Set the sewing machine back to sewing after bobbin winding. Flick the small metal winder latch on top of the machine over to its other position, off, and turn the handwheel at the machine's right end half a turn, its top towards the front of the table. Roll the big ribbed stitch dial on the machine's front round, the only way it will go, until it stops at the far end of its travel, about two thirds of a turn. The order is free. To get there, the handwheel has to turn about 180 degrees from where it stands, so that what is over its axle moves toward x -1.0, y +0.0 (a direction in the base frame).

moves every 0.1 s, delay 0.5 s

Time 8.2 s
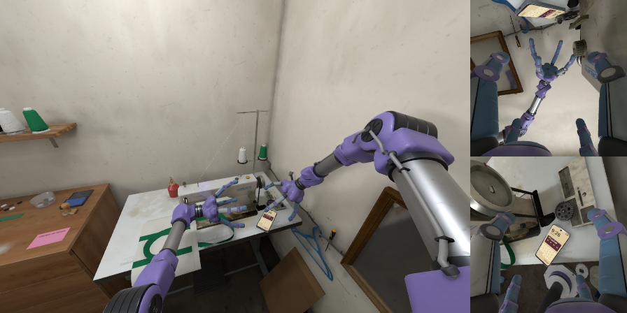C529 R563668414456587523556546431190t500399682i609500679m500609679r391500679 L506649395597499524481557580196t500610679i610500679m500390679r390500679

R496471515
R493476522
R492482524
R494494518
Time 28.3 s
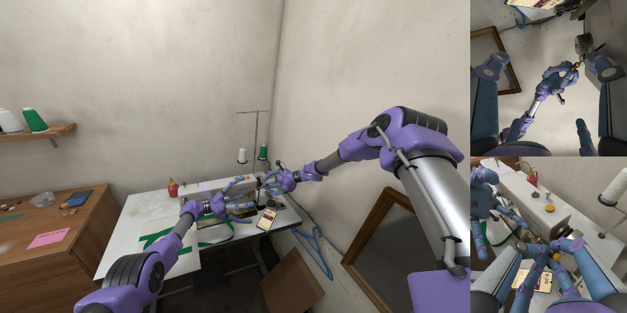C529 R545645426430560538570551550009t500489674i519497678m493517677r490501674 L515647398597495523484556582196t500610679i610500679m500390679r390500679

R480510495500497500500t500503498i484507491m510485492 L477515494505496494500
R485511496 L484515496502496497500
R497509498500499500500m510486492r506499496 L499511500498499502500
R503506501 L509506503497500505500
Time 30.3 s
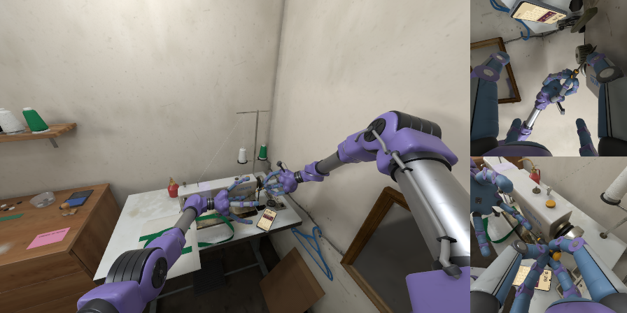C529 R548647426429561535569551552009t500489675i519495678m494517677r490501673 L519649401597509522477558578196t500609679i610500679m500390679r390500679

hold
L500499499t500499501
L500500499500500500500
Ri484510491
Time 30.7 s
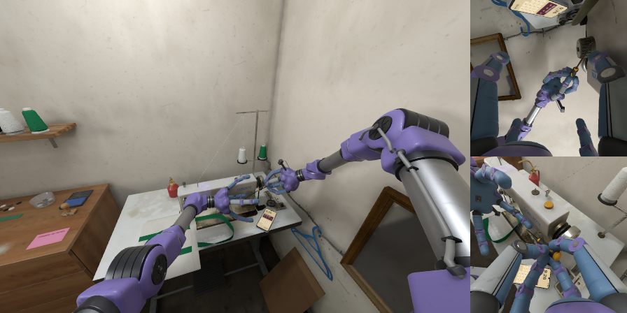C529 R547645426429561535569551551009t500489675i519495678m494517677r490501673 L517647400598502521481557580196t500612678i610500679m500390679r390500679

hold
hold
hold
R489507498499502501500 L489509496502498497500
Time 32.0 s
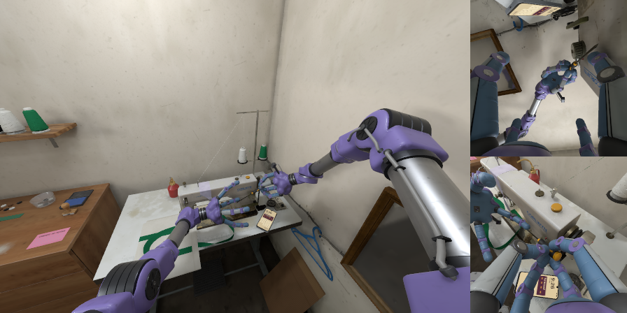C529 R540650424429561536570554547009t500489675i519495678m494517677r490501673 L510652397596493526482554582196t500610679i610500679m500390679r390500679

L503502497t500502499
R501502500 Lt500504498
Ri483511491m508485491
Lt500505498
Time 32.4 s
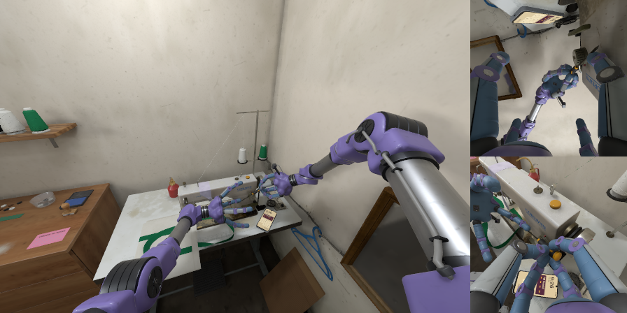C529 R541651425429561536570554548008t500489675i519494678m495517677r490501673 L512654398597500525479555581196t500608680i610500679m500390679r390500679

Lt500505499
R504501501 L504501497497502499500t500505499
R507499502i483512490 L508498499496503501500
R511498503 L512495500495504503500t500505498
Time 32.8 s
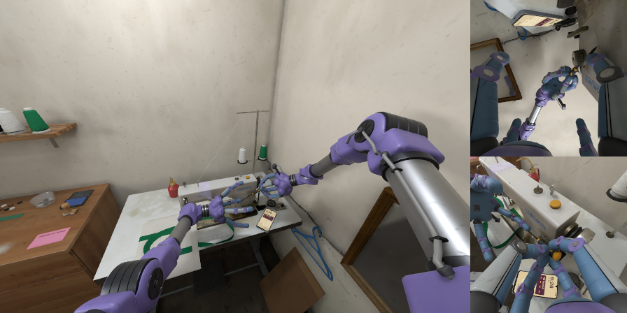C529 R541651425429561536570554548008t500489675i519494678m495516677r490501673 L512654399597501526478555581196t500607679i610500679m500390679r390500679

R513497503 L514493499494505503500t500506498
R512496503m508485491 L514493499494504503500
R512496503r507500496 L513494498t500507497
R513496503 L513495497
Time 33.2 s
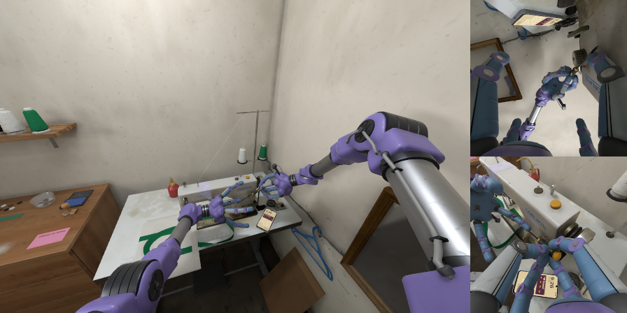C529 R542650425429561535570554548008t500488675i519494678m495516677r490500673 L513654399597503525478555580196t500608680i610500679m500390679r390500679

R512495503 L512496496
R511496502500500500500m509486491 L510497496t500506498
Rt500504497 Lt500506498
R503499501 L503502495
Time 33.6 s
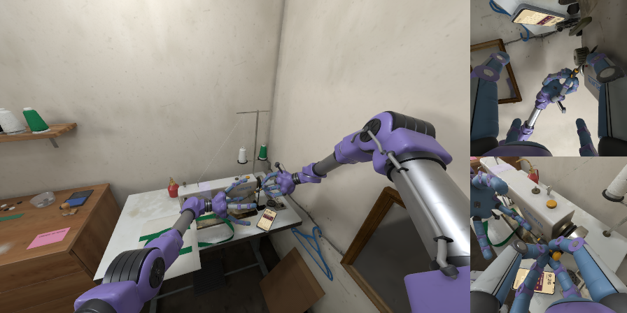C529 R545648426429561536570554548008t500488675i519494678m494516677r490500673 L517651401597509522477557579196t500608680i610500679m500390679r390500679

Ri482511490m509485491r508499495
Rt500506497i480511488m509482489r509499494
Ri478511487m509481488r511499493 L501502496
R501497501t500506496 L499498498497502498500t500504499
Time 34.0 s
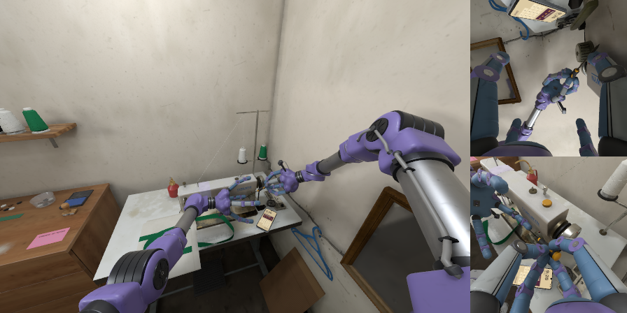C529 R549647426429560535569554548009t500489675i519495678m494517677r490501673 L520648401597509522477557579196t500610678i610500679m500390679r390500679

R499495500i479511487m509482489 L495494499
R493496499t500505497i480511488m509483490r509499494 L488497496501500493500t500502499
R485500496 L481503491506498488500t500497501
R479506495t500505497m509482489r510498494 L476512490507496488500t500496501
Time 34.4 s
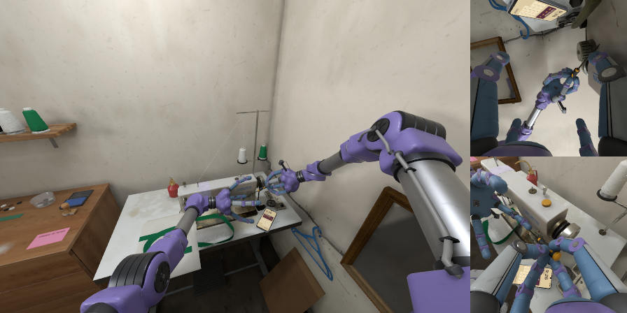C529 R549646426429561535569554548008t500489674i519495678m494517677r490501673 L520648401597509521478557579196t500611678i610500679m500390679r390500679

R478512496 L474514491506495491500
R485509497 L484511492503497494500t500498501
Rm509483490 L493505496
R500500500r509499494 L500499500
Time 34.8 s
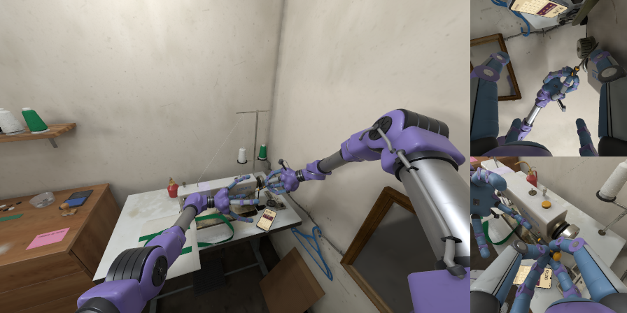C529 R547645426429561536570554548008t500490674i519496678m494517677r490502673 L517647400598502521481557580196t500614677i610500679m500390679r390500679

hold
hold
hold
R501502500499500501500 L502503501499500502500
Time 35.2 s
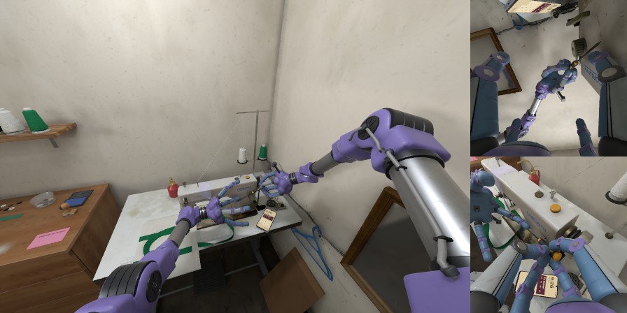C529 R540649424429561536570554548008t500490674i519496678m494517677r490501673 L509651397596489526483554583196t500610679i610500679m500390679r390500679

R501505499498500501500 L504506502498500504500
R501506499 L506507503497500505500
R502504500 L506506503497501505500
R503503501 L506505501497501505500
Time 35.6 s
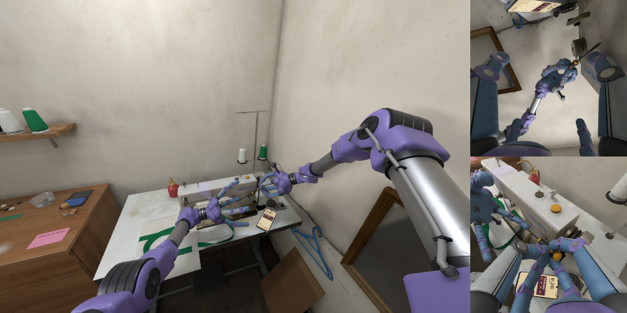C529 R540649424429561535570554547008t500490674i519496678m494517677r490502673 L509651397596490526484554583196t500610679i610500679m500390679r390500679

R503503502 L506503500497502505500
R505500502 L508500500497502504500
R509499502m508482489 L511497501496503503500
R512497503t500505497 L514494501495504504500t500503499
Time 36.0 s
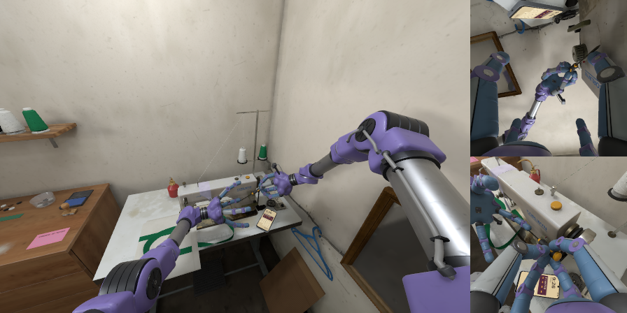C529 R540651424428561534569555547008t500490674i519496678m494517677r490502673 L511654398597496526481556581196t500610679i610500679m500390679r390500679

R512497503m508482489 L514493501494504504500t500504498
R512496503r510499494 L515493499t500505498
R512496502 L514494497t500506498
R512496502 L513495496t500507498
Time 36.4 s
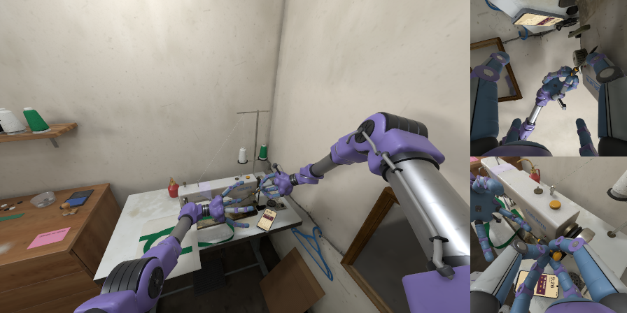C529 R542650425428561535569555547008t500490674i519495678m495517677r491501673 L514653399597503524478556580196t500607680i610500679m500390679r390500679

R511495502i480512488 L511495496497503499500t500507498
R507494501m509483490 L506493496
R500494500 L498492496498503497500t500507498
R492497498 L487497494502500492500t500505498
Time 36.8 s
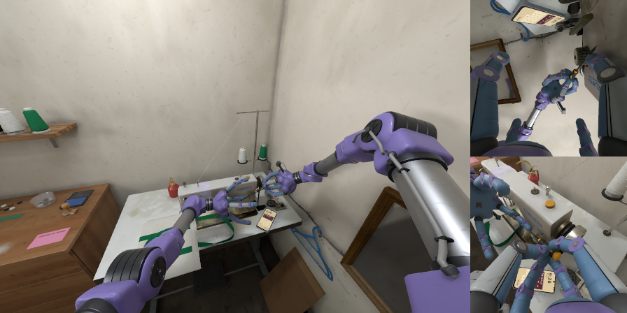C529 R547647426428560535569555547008t500489674i519495678m494517677r491501673 L518650401597509522477558578196t500607680i610500679m500390679r390500679

R484501497 L479503491506497487500t500499500
R479508496r509498494 L476512489507496487500t500496501
R479512496m509483490 L476514490506496491500
R486509498 L484510493504497495500t500498501
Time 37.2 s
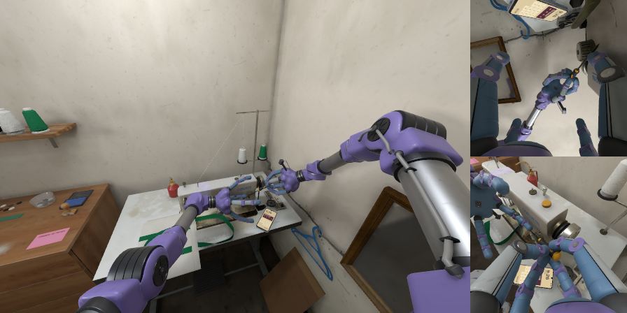C529 R549645426428561534569555547008t500490674i519495678m494517677r491502673 L520647401598508520479558578196t500613678i610500679m500390679r390500679

hold
L500500499
hold
hold
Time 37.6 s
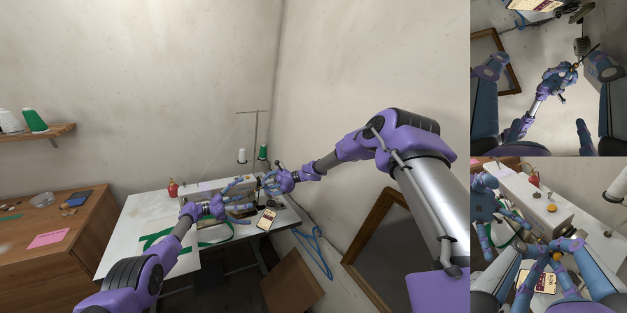C529 R540648424428561534569555547008t500490674i519496678m494517677r491502673 L510651397596491526483553583196t500611678i610500679m500390679r390500679

hold
R501502499499501500500 L502503501498500502500
R501504499 L504506502497500504500
R502505499499500501500 L506507502497500504500
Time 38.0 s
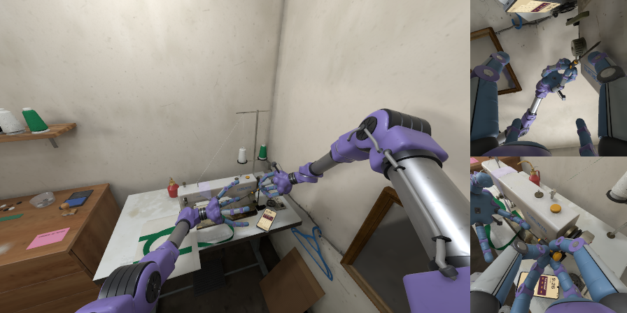C529 R540649424428561534569555547008t500490674i519496678m494517677r491502673 L509651397596489526483553583196t500610679i610500679m500390679r390500679

R502505501 L506506503497501504500
R503504501 L506505502497502505500
R503502501500501499500 L506503501497502505500
R505501501 L509501500497503504500
R508500503499500500500m508481489 L511497500496503504500
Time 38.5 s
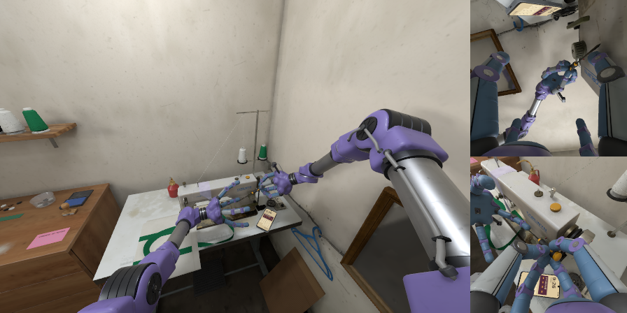C529 R540650424429561534570556545008t500490674i519496678m494517677r491502673 L510653397596493526481555582196t500610679i610500679m500390679r390500679

R511498503i480513488r509499495 L513494500495504504500
R510497502 L512493499495504503500t500504498
R507496502m508483490 L506493496498502497500t500505498
R502495501m508484491 L499494493503500491500t500505498
